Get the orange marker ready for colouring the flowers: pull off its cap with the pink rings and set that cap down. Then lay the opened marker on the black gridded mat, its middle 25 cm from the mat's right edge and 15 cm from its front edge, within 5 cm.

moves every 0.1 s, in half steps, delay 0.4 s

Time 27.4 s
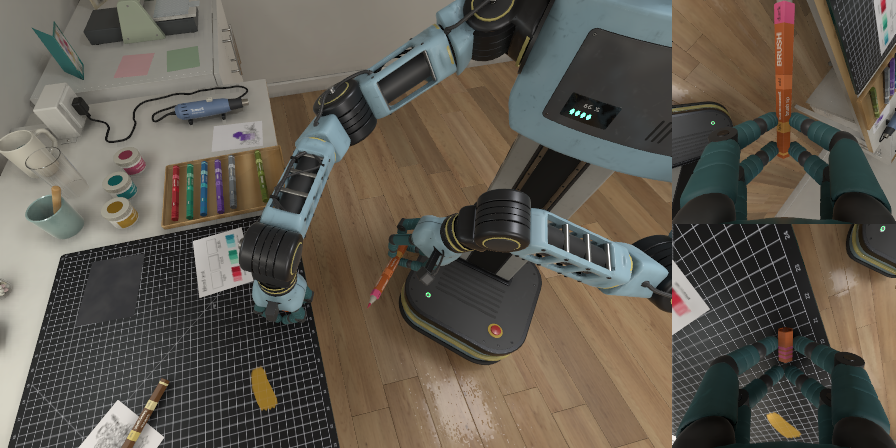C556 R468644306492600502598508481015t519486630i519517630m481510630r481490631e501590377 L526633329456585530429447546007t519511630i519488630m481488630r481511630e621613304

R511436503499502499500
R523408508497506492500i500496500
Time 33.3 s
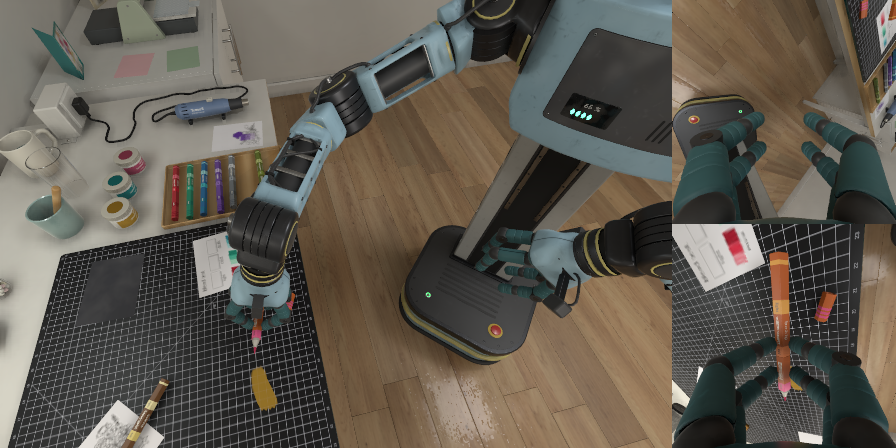C556 R459631298475596487597525500011t519485629i519512629m481513629r481487629e499586377 L560619311456585530429447546040t519528631i519472631m481472631r481528631e647615289

R490546490
R498532496
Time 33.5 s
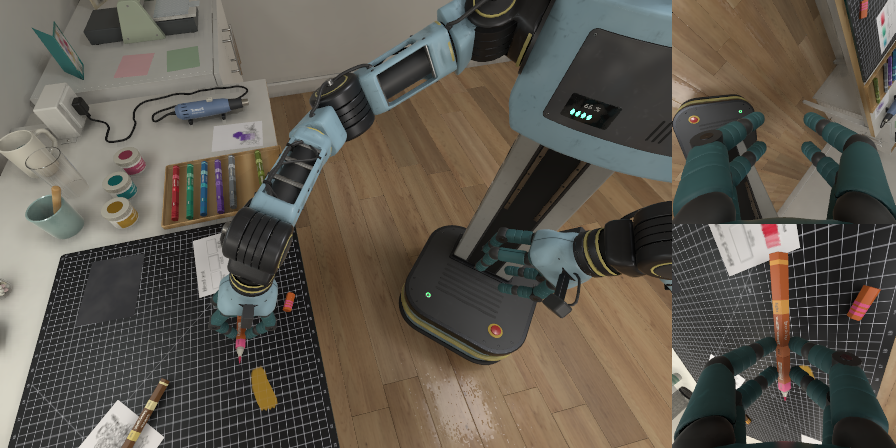C556 R452632295466593486593535507011t519485629i519512629m481513629r481487629e499586374 L560619311456585530429447546040t519528631i519472631m481472631r481528631e647615289

hold
hold
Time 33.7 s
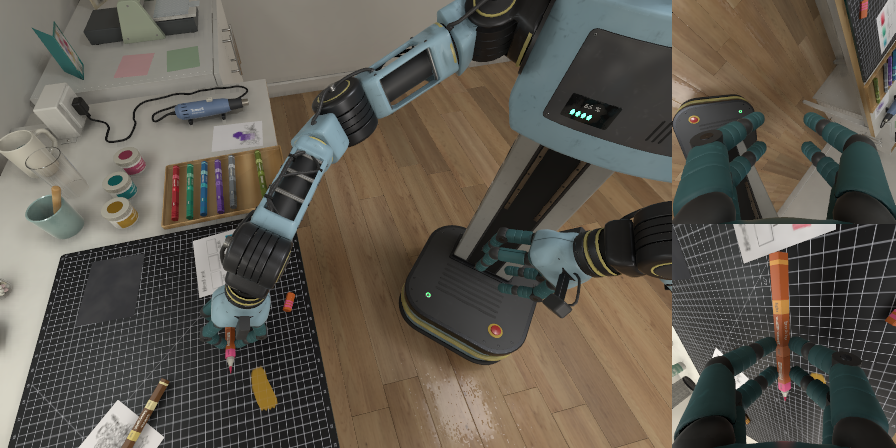C556 R447637293459590484590543513011t519485629i519512629m481513629r481487629e501587372 L560619311456585530429447546040t519528631i519472631m481472631r481528631e647615289

hold
hold
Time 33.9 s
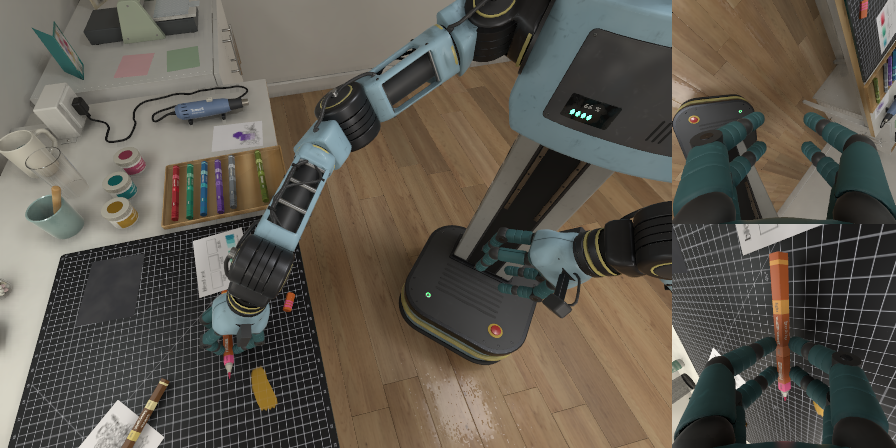C556 R446641292456589484588546514011t519485629i519512629m481513629r481487629e502588370 L560619311456585530429447546040t519528631i519472631m481472631r481528631e647615289

hold
Rt500502500i500497499m500496499r500505498
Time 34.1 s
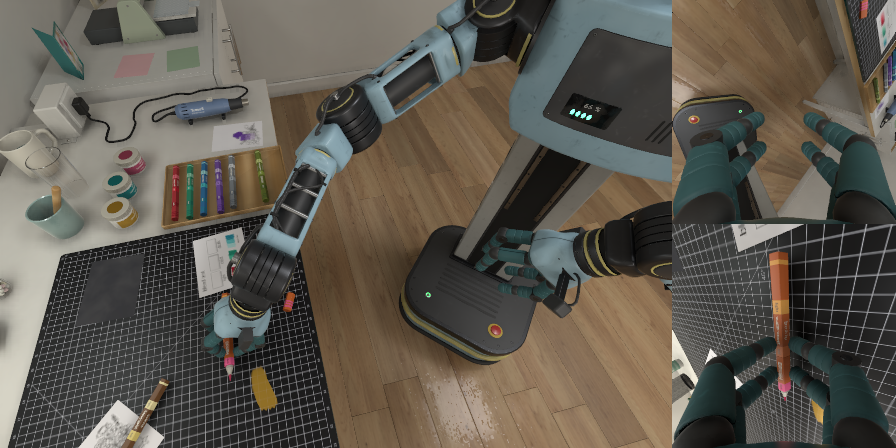C556 R446643291456588484587547515011t519485629i519512629m481513629r481487629e502588370 L560619311456585530429447546040t519528631i519472631m481472631r481528631e647615289

Rt500501500i500501500m500501500r500501500
R507488504t500498500i500502500m500502500r500498500
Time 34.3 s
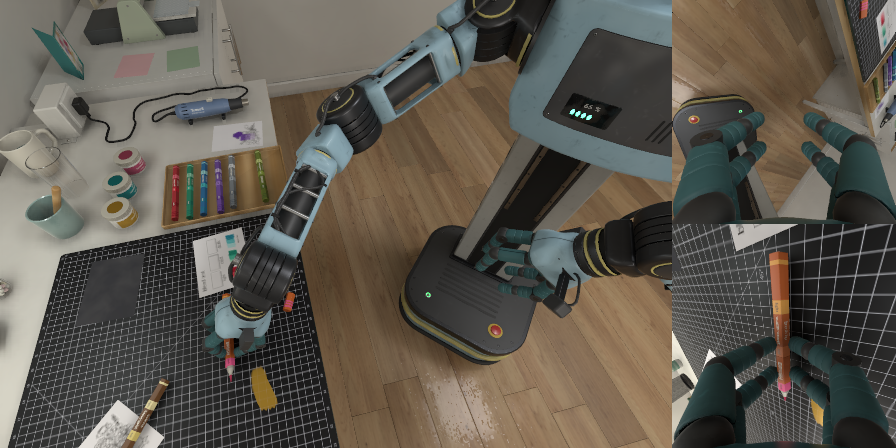C556 R446643291455588484587547515011t519485629i519512629m481513629r481487629e502589370 L560619311456585530429447546040t519528631i519472631m481472631r481528631e647615289

R519470509i500501500
R533446517
R549426527t500497500i500502500m500502500r500497500
